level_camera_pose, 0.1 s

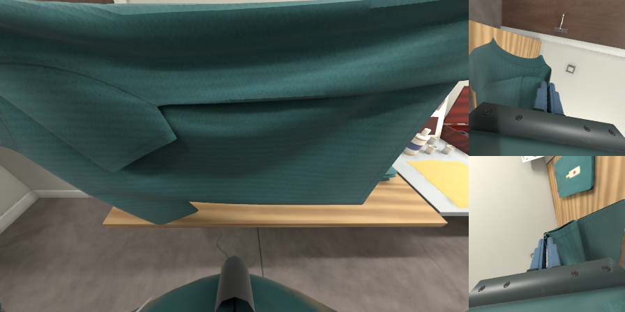R 290 -23 222, 1 51 86, 0 86 -51, 5. L -337 -19 216, 0 50 87, 0 -87 50, 3. Base. Head 0 40. Camera 525, 0 64 77, 100 0 0
R573494306501551586500586449005 L416495304500550587500413550003 B500500500 E500500

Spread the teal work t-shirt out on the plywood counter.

R573497305501552586500586448007 L416498304500552586500414552000
